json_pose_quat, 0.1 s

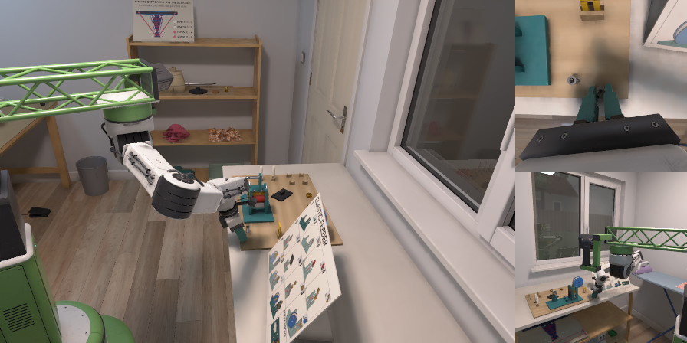R 630 -188 828, 36 -9 -93, -25 -97 0, 16. Base. Camera 109 -1098 1659, 47 74 -47, 85 -52 3
{"arm": {"position": [0.630, -0.188, 0.828], "rotation": [0.025, 0.974, -0.124, 0.188], "gripper": 0.016}, "base": [0.000, 0.000, 0.000]}

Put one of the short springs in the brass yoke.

{"arm": {"gripper": 0.008}}
